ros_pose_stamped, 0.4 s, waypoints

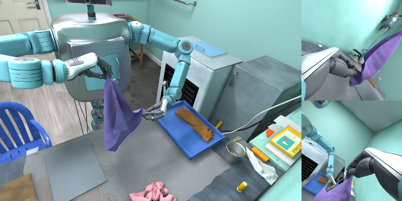R 448 -93 491, -11 65 -75, 4 76 65, 0, tips 11 45 123, 20 50 125, 4 55 127. L 455 86 232, -24 -95 -19, -97 25 -1, 0, tips 13 -39 125, 21 -49 125, 5 -49 125. Base. Camera 945 -253 814, -62 46 -64, 53 84 9
right_pose: {position: {x: 0.4478, y: -0.0932, z: 0.4910}, orientation: {x: -0.001, y: -0.936, z: -0.348, w: 0.058}}
right_gripper: {position: 0.0000}
right_thumb: {thumb_x: 0.0115, thumb_y: 0.0455, thumb_z: 0.1233}
right_index: {index_x: 0.0200, index_y: 0.0496, index_z: 0.1246}
right_middle: {middle_x: 0.0042, middle_y: 0.0552, middle_z: 0.1267}
left_pose: {position: {x: 0.4547, y: 0.0857, z: 0.2323}, orientation: {x: 0.469, y: -0.612, z: 0.394, w: 0.500}}
left_gripper: {position: 0.0000}
left_thumb: {thumb_x: 0.0128, thumb_y: -0.0393, thumb_z: 0.1253}
left_index: {index_x: 0.0212, index_y: -0.0490, index_z: 0.1252}
left_middle: {middle_x: 0.0045, middle_y: -0.0491, middle_z: 0.1249}
base: {forward: 0.0000, left: 0.0000, turn_left: 0.000}

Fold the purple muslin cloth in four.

right_pose: {position: {x: 0.4315, y: -0.1305, z: 0.4628}, orientation: {x: -0.077, y: -0.915, z: -0.396, w: 0.009}}
right_thumb: {thumb_x: 0.0181, thumb_y: 0.0656, thumb_z: 0.1144}
right_index: {index_x: 0.0195, index_y: 0.0366, index_z: 0.1185}
right_middle: {middle_x: 0.0048, middle_y: 0.0449, middle_z: 0.1216}
left_pose: {position: {x: 0.4492, y: 0.0967, z: 0.2586}, orientation: {x: 0.435, y: -0.702, z: 0.386, w: 0.412}}
left_thumb: {thumb_x: 0.0177, thumb_y: -0.0677, thumb_z: 0.1136}
left_index: {index_x: 0.0189, index_y: -0.0308, index_z: 0.1168}
left_middle: {middle_x: 0.0049, middle_y: -0.0419, middle_z: 0.1210}
